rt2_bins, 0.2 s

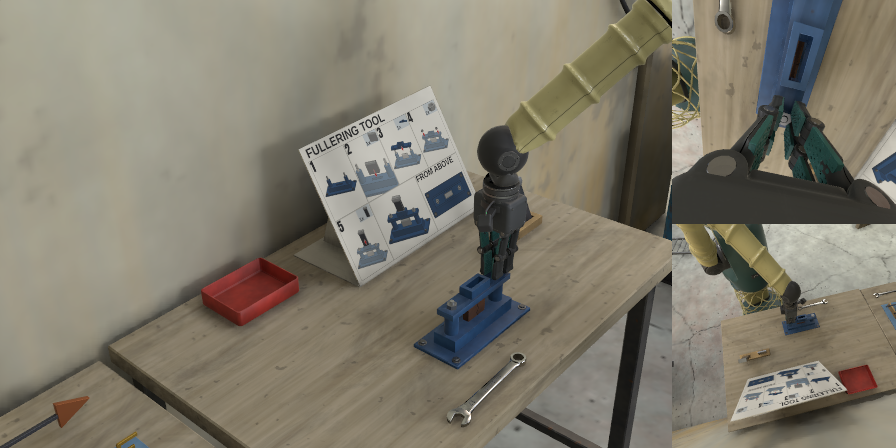R 648 36 110, 0 -1 -100, 95 -31 0, 13. Base. Camera 222 1330 988, 44 -74 -50, -87 -48 -5

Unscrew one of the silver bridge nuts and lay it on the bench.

0 128 128 128 128 128 213 240 128 128 128
